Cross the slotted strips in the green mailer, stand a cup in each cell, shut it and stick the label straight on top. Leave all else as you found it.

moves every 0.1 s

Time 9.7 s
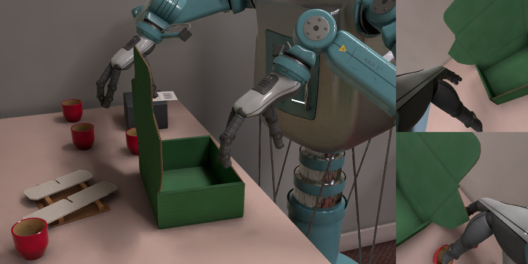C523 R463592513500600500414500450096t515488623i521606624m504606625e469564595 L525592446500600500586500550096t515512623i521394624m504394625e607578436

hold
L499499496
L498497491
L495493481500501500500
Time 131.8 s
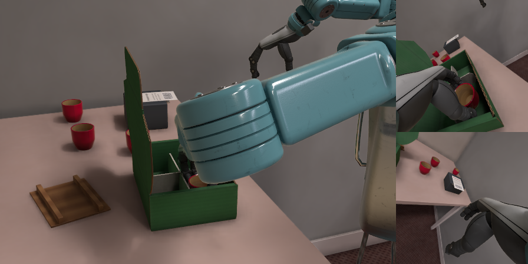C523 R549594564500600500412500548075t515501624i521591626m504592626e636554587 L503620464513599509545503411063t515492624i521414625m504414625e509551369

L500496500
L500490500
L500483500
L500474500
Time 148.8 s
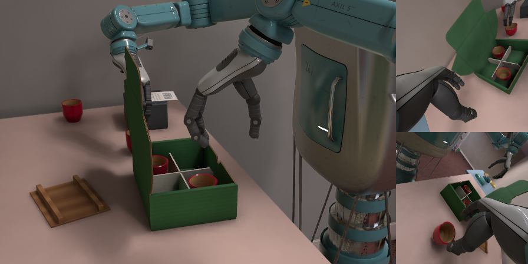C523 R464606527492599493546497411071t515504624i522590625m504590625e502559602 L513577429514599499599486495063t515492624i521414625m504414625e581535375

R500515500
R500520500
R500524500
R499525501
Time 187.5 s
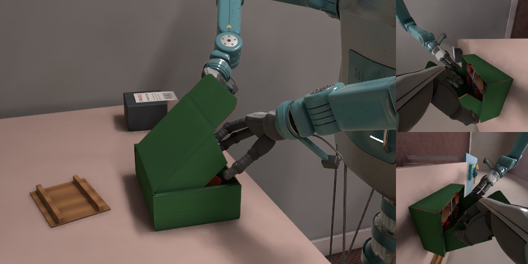C523 R495604500429563469534493406000t514533623i521547624m504546623e530535597 L514600453424564490519507402079t515500625i521406625m504405625e578540373

L523479505502499496500e508484497
L518480522506498491500e491480509
L512480539509497488500e474477522
Rt505509498i499493497m501496498 L508479548509496486500e466477532
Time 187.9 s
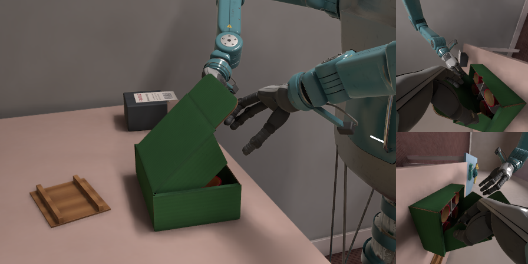C523 R496604500429563470534493406000t514533623i521547624m504546623e530535597 L522591464433574494523513404079t515500625i521406625m504405625e576532376

L506477550508495487500e466476536
L505472549508494488500
L502467544508492490500
L496459535508488493500
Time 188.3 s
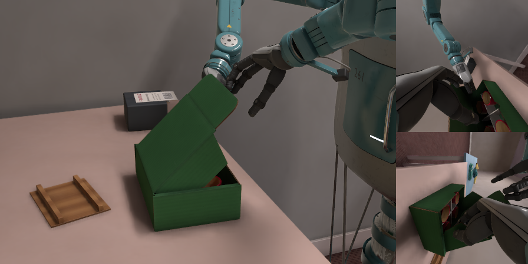C523 R496604500429563470534493406000t515532624i521546624m505546623e530535597 L524581482445584496534518408079t515500625i521406625m504405625e563521392

L489457520508484495500
L481462501508480497500e503477512
L474472486507477497500e505485504
L471483482507477495500e502495500
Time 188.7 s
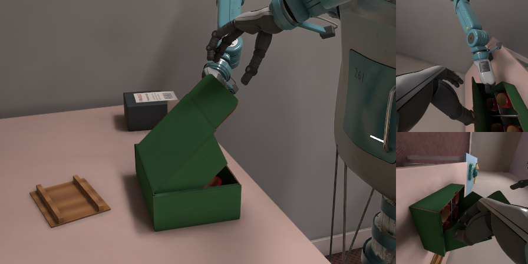C523 R496604500429563470534493406000t515532624i521546624m505546623e530535597 L516565483454588491562525426079t515500625i521406625m504405625e563512398

L471493484508477492500e498500502
L472500488509478490500e495501507
L474503493508479488500e492502511
L475506497508481486500
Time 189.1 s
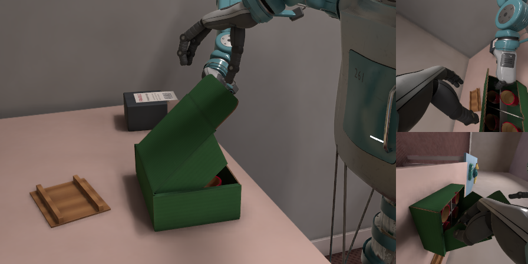C523 R496604500429563470534493406000t515532624i521546624m505546623e530535597 L505565479472595490586520452079t515500625i521406625m504405625e561512401

L476508500508482485500
Rt506510498 L478510502508482485500
L481511504508483486500
L486511505506487489500
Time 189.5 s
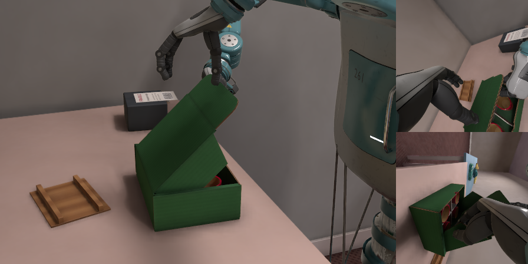C523 R496604500429563470534493406000t515533624i521546624m505546624e530535597 L497569480495600497597504477079t515500625i521406625m504405625e556516408

L493511504504491492500
L502511503
L507510503
L507507502
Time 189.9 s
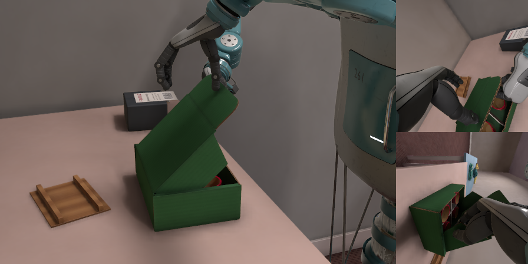C523 R496604500429563470534493406000t515533624i521546624m505546624e530535597 L498573482500600499598500482079t515500625i521406625m504405625e554519411

L503504501
L501502500
hold
Lt501501499
hold
Rt504508498i499494498
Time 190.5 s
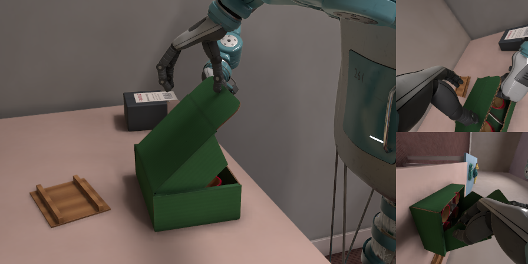C523 R496604500429564470534493406000t515533624i521546624m505546624e530535597 L499574482500600499598500482079t515500624i521406625m504405625e554519411

Rt502503499i500498499m500498499
Rt500499500i500500499m500501500 Lt501501500
Rt500499500i500501500
Rt500499500i500502500m500502500
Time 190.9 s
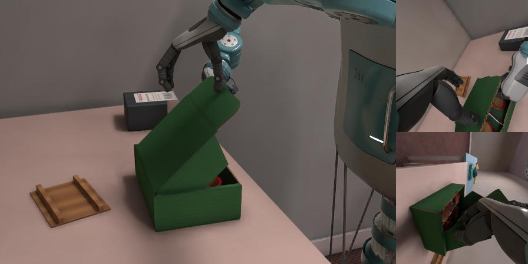C523 R495604500429564470534493406001t515531624i521547624m505547624e530535597 L499574482500600499598500482080t515501624i521406625m504405625e554519411

Rt501498500i500503500m500503500
Rt501496500i500506500m500505500 Lt501501501
Rt501490500i500517501m500515501
Rt500487500i500522502m500520501
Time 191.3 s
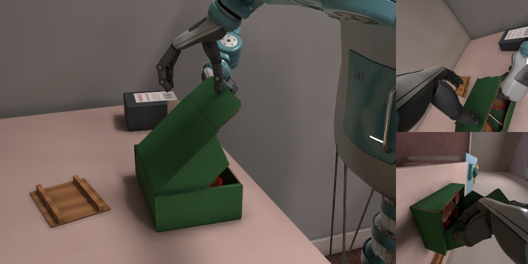C523 R495604500429564470534493406009t516528624i521551624m505551624e530535597 L499574482500600499598500482080t515501624i521406625m504405625e554519411

Rt500484500i500523501m500523501
Rt499485500i500519501m499518501
Rt500491500i500512500m499514500
Rt500497500
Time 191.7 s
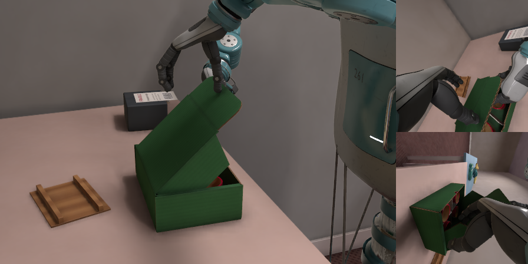C523 R495604500429564470534493406056t515509624i521580626m504579625e530535597 L499574482500600499598500482080t515501625i521406625m504405625e554519411

Rt500502500
Rt500503500m500501500 Lt500500499
hold
R501499500
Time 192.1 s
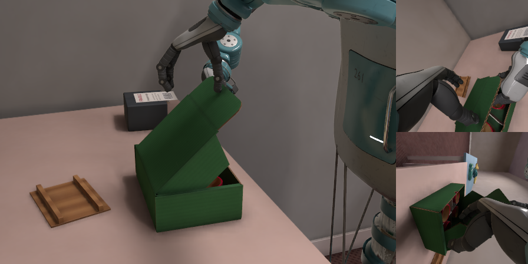C523 R495604500429564470534493406056t515511624i521582625m504582625e530535597 L499574482500600499598500482080t515501624i521406625m504405625e554519411

R503497502
R506494504e505497506
R511490506e509497511
R516486508e512495513
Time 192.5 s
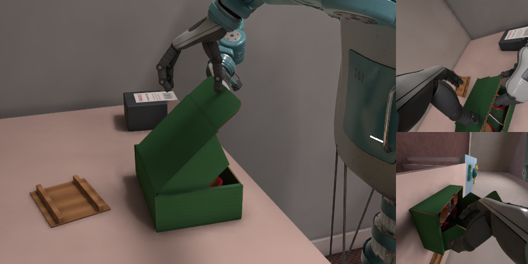C523 R499601502429564470534493406056t515511624i521582625m504582625e532534600 L499574482500600499598500482080t515501624i521406625m504405625e554519411

R516484513e517494518
R513485519e522495523
R506489521e523498522
R499494521 L501501500
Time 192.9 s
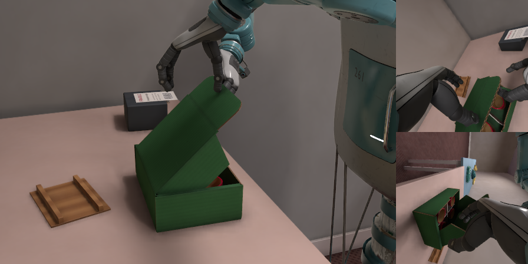C523 R503595510429564469534493406056t515511624i521582625m504582625e540532608 L499574482500600499598500482080t515501624i521406625m504405625e554519411

R495498520e519501515
R494499520501500499500e519506516 L501502500t500500501
R490497518502502498500e516505513 L501502501
R480492515503505497500e505493501 L504504501
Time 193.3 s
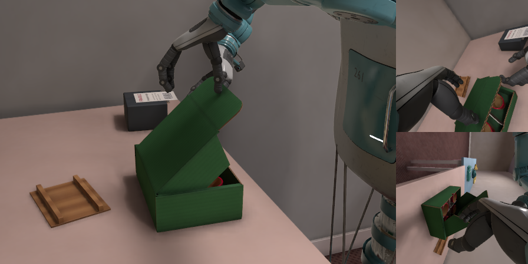C523 R500594518430565472532494406056t515511624i521582625m504582625e548533615 L499575482500600499598500482080t515501625i521406625m504405625e554519411

R471491511505507495500e495483492 L507508501501500500500
R461490502507509492500e481476480 L509512500e500500498
R454491489508511488500e467472464 L513516501e499500498
R453496475507510485500e458479452 L516520503e498505499
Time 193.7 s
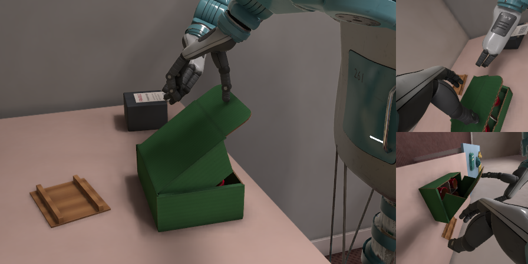C523 R483590517436576488519500402056t515511624i521582625m504582625e540524606 L504580483500600500598500482079t515500625i521406625m504405625e554519410

R457506464504507484500e457501451 L516523503t500501499
R464515458501502484500e460522455 L514525503e498507500
R472522456499499484500e465532455 L512526504e496511501
R479525453498498483500e470536452 L511526504e494515503
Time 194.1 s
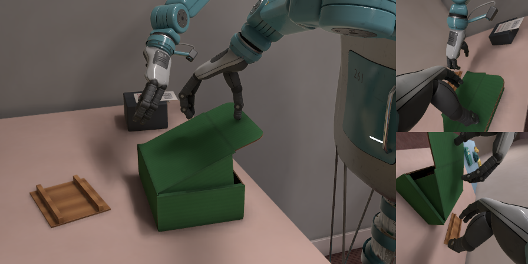C523 R469597500456589491516498401056t515511624i521582625m504582625e524529586 L510591484500600500598500482080t515501624i521406625m504405625e552523410

R483526452498497483500e475537448 L511526503
R485527454498497483500e480537443 L509527502499500499500
R485524456499498484500 L506525502499500497500
R488522460500499486500 L504523501499500496500
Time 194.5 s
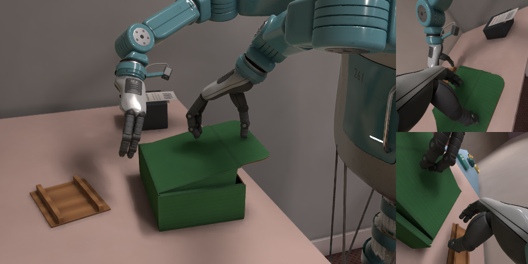C523 R464608480480597488519492402056t515511624i521582625m504582625e515544562 L513601485503600499598497482080t515501624i521406625m504405625e550529412

R492520466500500487500 L503520501500500497500
R497519476501501490500 L502517501500500498500
R506518490501501495500 L502511501500500498500
R512515501 L501506500
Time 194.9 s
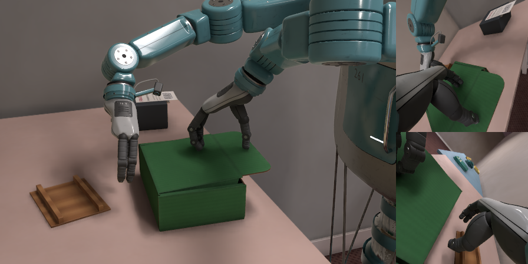C523 R465615472492599489518490402056t515511624i521582625m504582625e516554543 L514607485506600499598494482080t515501624i521406625m504405625e549534413

R512510505
R508506504
R504502501
Lm500501500
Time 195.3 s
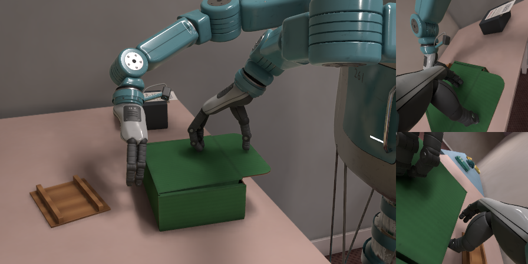C523 R469618473491599489518491402056t515511624i521582625m504582625e515554549 L514608485506600499598494482080t515501624i521406625m504405625e549534413

R500500501
hold
Lm500502500
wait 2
L500503499500498503500t500503500i500496500m500498501
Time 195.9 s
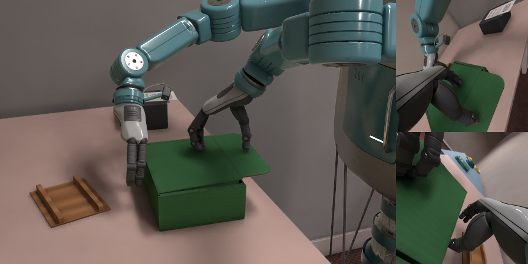C523 R469618474491599489518491402056t515511624i521582625m504582625e515554549 L514608485506600499598494482080t515501624i521406625m504405625e549534413

L499507498501495507500m500497501
L499512497502495514500m500496501
L500515497502498520500m500496500
L500515497503500524500
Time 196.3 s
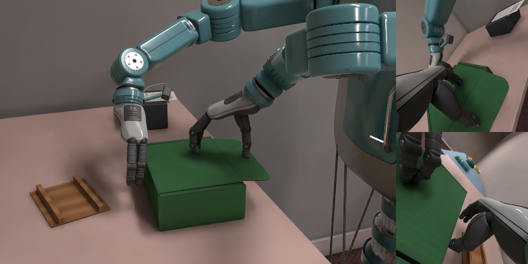C523 R469618474491599489518491402056t515511624i521582625m504582625e515554549 L513610485491600501599509487087t515505624i521403625m504403626e549539412

L498515496503500525500t500499501e503543494
L500512497503500522500e506547492
L504507499503500516500e508542493
L508503501501500509500e507530495
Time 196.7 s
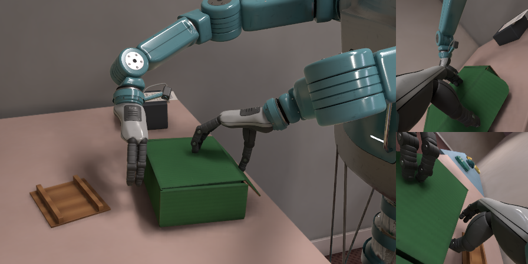C523 R469618473491599489518491402056t515511624i521582625m504582625e515554549 L513613484459591505590541488088t515505624i521402625m504400625e551554410

L513500502500500503500m500501500e504518499
L515497504500500499500t501500500m500502500
L516495505500500497500m500503500
L512495504499500497500
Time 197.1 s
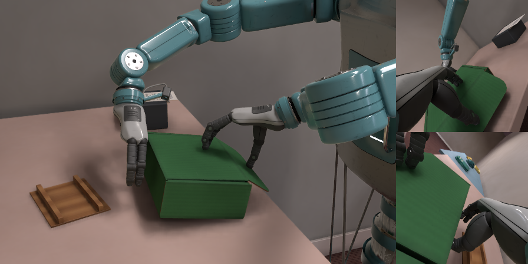C523 R469618473491599489518491402056t515511624i521582625m504582625e515554549 L519612485460591505591541488085t515502625i521402625m504402625e551559410

L507497502499500498500t501502499m500501500
L503498501t500502499
Lt500501500
hold
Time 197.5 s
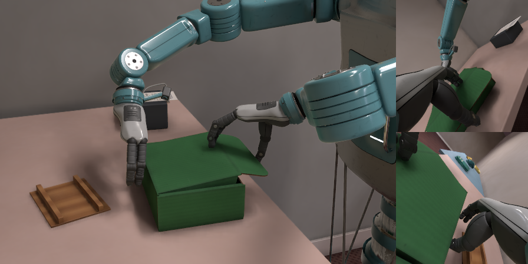C523 R469618473491599489518491402056t515511624i521582625m504582625e515554549 L521611486461592505591539488087t516504624i521402625m504402625e551558410

hold
hold
L497499499500495499500t500504500i500496501m500496500
L493498498500491499500t500507499i500493500m500492500
L488498496500491499500
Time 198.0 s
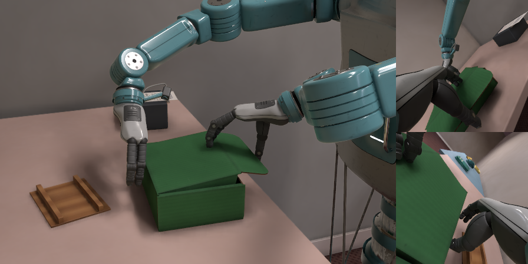C523 R469618474491599489518491402056t515511624i521582625m504582625e515554549 L520611485462592502592538494095t515508624i521397625m504399625e551559412

L484499494500493500500e498498503
L487506495500495507500e499503504
L493512496500498515500e502514506
L496513497500500520500i500498499e507526503
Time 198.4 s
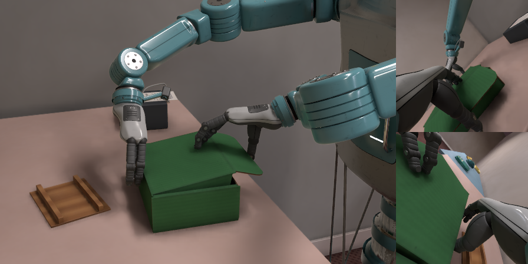C523 R469618474491599489518491402056t514511624i521582625m504582625e515554549 L515612484456590499590544500096t515513623i521397625m504395625e551561414

L495510496500500520500i500497499e510532499
Rt502500500 L491501496500500513500t499497501i500498499e510524494
L486492496e508512490
Rt503500500i501500500 L483486495500500498500t499495502e506502488
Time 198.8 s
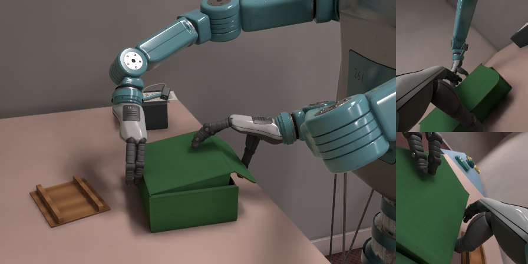C523 R468618474491599489518491402056t513511624i520582625m504582625e515554549 L512614482438578500578562500096t515515622i521396625m504395625e554571412

L482485495500500493500t499493502
Rt504500500 L482486496500500489500t499492502
L481487496500500488500t499493502
Ri501501500 L481489496500500487500
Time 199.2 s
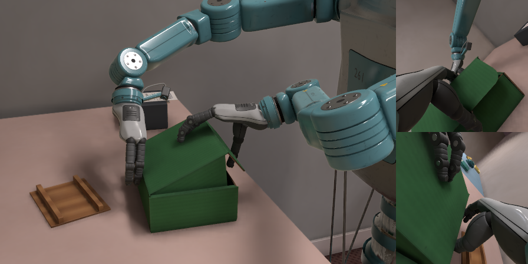C523 R468618474491599489518491402056t514511624i521582625m504582625e515554548 L505608481449586499586551500096t515513623i521394624m504394625e554567408

Rt504500500 L480490496500500486500t500494502
Rt504500501 L480492496500500489500t500494502
Rt504500501i501501500 L480494495500500493500
L480496495t501495501i500502501e498491498
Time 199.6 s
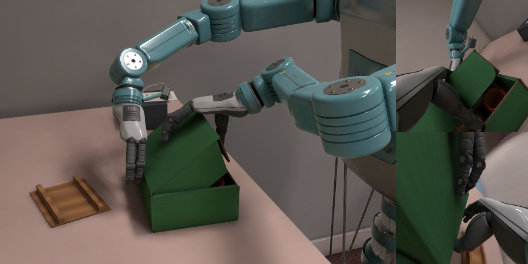C523 R468618474491599489518491402057t515511625i521582625m504582625e515554549 L498605479462592499592538500096t514510624i521395624m504394625e553562407

Rt504501500 L483497496i500500501e498491499
L496497499500500499500e499495499
L509495503500500498500t501498500
Rt502501500 L516494505t501499500
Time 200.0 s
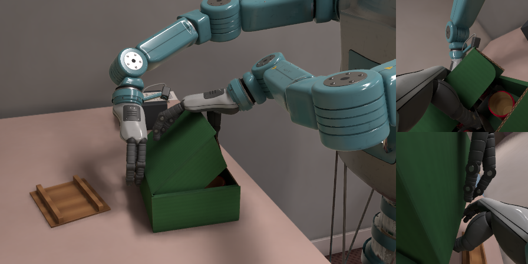C523 R469618474491599489518491402057t517511625i522583625m504582625e515554549 L496603478464593499593536500096t515508624i521396625m504394625e552559407

Ri499500500 L517493505t501500500
L517492505501500502500t501500500
Rt501501500 L518491505501500505500
L518491504500500507500t501498500
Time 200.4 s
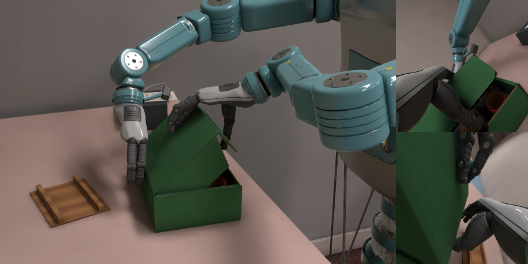C523 R469618473491599489518491402056t517511625i521583625m504582625e515554549 L503600480461592500592539501096t516508623i521396625m504394625e553560407

Rt500501500 L516492504499500506500t500498500e498498503
Rt499501500 L511495503500500499500t500501500
Rt498500500 L505497503500500491500t499504500
L499501501500500483500
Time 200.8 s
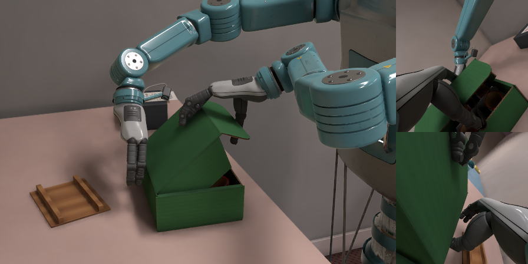C523 R469618474491599489518491402056t516512625i521583625m504582625e515554549 L507597482462592500592538501096t516509623i521396625m504394625e552559408

L496504501500500478500t499502500
L495505500500500479500
L495506500500500482500e497493503
L496507499500500488500t499494502i501506502m500505501
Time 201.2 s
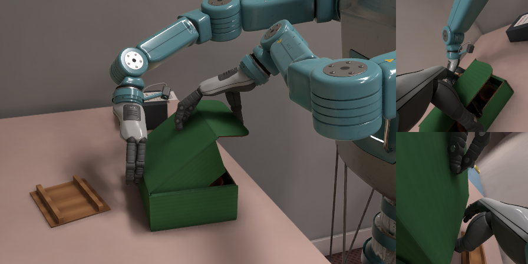C523 R468618474491599489518491402056t512512624i520582625m504582625e515554549 L507597482485599500599515501096t516519621i520390622m504390624e551556410

Ri501500500 Lt499490503i502508503
Rt504499500i502500500 L497509498t498488504i502509503m500507501
Rt505499500 Lt498486505m501507502
Ri502500500 Lt498485505i502510504m501507502
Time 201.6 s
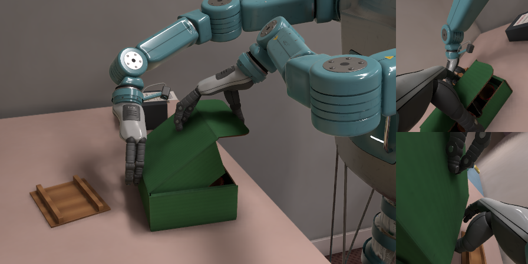C523 R468618474491599489518491402056t512511624i520582625m504582625e515554548 L507597482487599500599513501096t516520620i520391623m504392624e551555410

Rt506500500i502500500 L498508498499501495500t498482506m501508502
L500507499499501496500t498480506i502512504m501509502
Rt506500500i502500500 L502504499500501498500t497479506i502513504m501510502
L505500500500501499500t497480505i502515505m501511502
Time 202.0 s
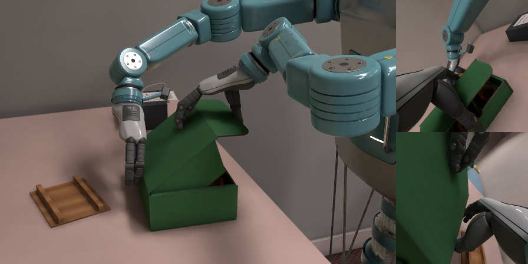C523 R468618474491599489518491402056t514511624i521582625m504582625e515554548 L507597482485599500599515501096t516516622i521390622m504391624e551555409

Rt505500500 L507497501500502500500t497482504i502516505m501512502
R501500499500500500500 L508495502500502502500i502517505m500513502
R499500500t498500500i499501500 L507496502500502502500i501518505m500513502
Rt496500500 L505498501i500517505m499512502
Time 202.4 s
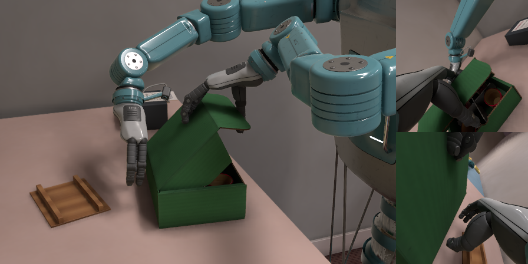C523 R469618473492599489518491402056t519511624i522582625m504582625e515554549 L510594483479598501598521499096t514505625i522393624m505394625e551555409

Ri499500500 Lt500492502i500516505
Lt501493502i500516505m499510501
Lt501493501i499516504
Lt501491502i499516504
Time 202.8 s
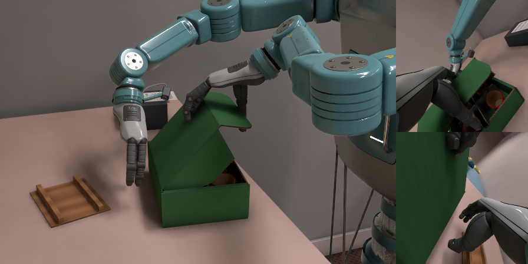C523 R469618473491599489518491402056t515511624i521582625m504582625e515554549 L511593483478598501598522499096t514509624i522394624m505395626e551554409

Lt501492502i499517504m499510500
Lm499509500
L500503499499500498500t501493501
R500500500 L499504499499499499500t502492502m499508500
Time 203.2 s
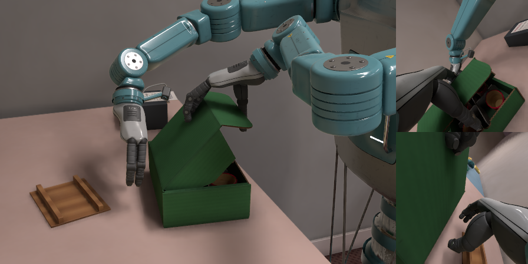C523 R469618473491599489518491402056t515511624i521582625m504582625e515554549 L510593483478598501598522498096t515509624i521395624m505396626e551554409

L497505499499498500500
L495507498499498501500m499506501
L493509498499497501500
L492510498498497502500m499504501
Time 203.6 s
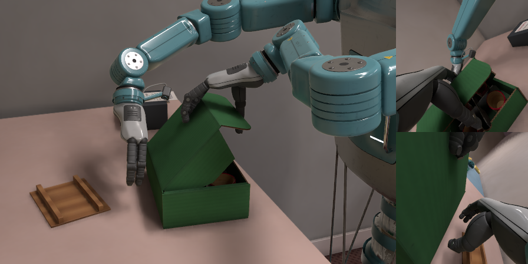C523 R469618473491599489518491402056t515511624i521582625m504582625e515554549 L509594483473596499596527500096t516509624i521396625m504398626e551555410

L492511498498497502500t500493501
L494510498499497500500t500494501m499503500
L496508498i500514504
L498505499499499498500t500496500m499502500
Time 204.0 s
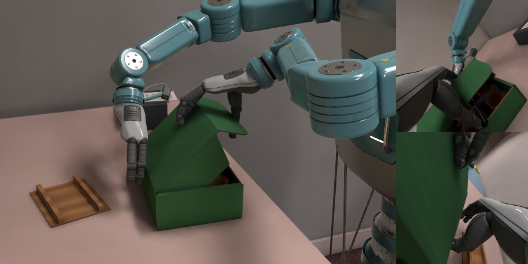C523 R469618473491599489518491402056t515511624i521582625m504582625e515554549 L506596483469595497595531503096t516508624i521396625m504397626e550557411

L499504499t499498500m499502500
Li499513503m499501500
Lt499499500
Li500512503m500499500
hold
Li500511503m501499500
Lm501498500
hold
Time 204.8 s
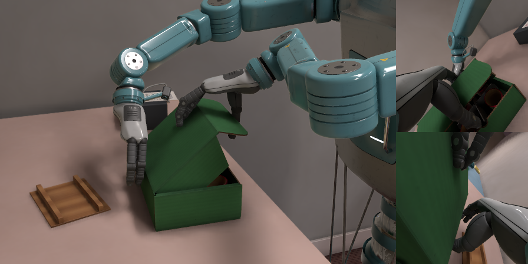C523 R469618473491599489518491402056t515511624i521582625m504582625e515554549 L506596482469595497595531503096t516507623i521397625m504395626e550557411

Li500510503
hold
hold
Li500509503
hold
Li500508502
hold
hold
hold
hold
Li499508502
hold
hold
Li500508502
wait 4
Li500508502
hold
Li500510502
hold
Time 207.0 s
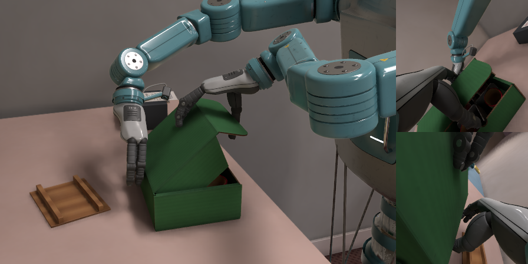C523 R469618473491599489518491402056t515511624i521582625m504582625e515554549 L506597482470595496595530503096t516507623i521396624m504395626e550557411

Li500512503
Lt500499500i500513503
Li499515504
hold
hold
Li500514503
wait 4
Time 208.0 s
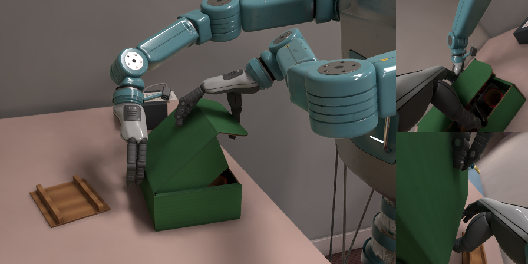C523 R469618473491599489518491402056t515511624i521582625m504582625e515554549 L506596482470595496595530503096t516508623i521397625m504395626e550557411

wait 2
L500503499500500499500t499496502
L501501500500501503500t499493502i500505501m500505499
L503499500501501509500t499493502i500502501m500511500
L505497501501502516500t500495501i500501500m500512500e502502498
